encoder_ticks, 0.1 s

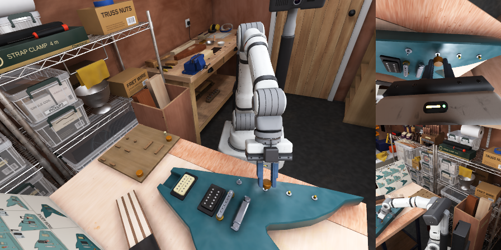R joints -12 -4 111 0 48 0, 522 96 81, 43 9 -90, -21 98 0, 23. Torso joints 336. Base. Camera 877 42 561, -72 -32 -61, -31 94 -13
1915,1999,3305,2051,2589,2045,23,336,0,0,2048

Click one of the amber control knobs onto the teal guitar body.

1918,2001,3310,2056,2583,2040,0,336,0,0,2048
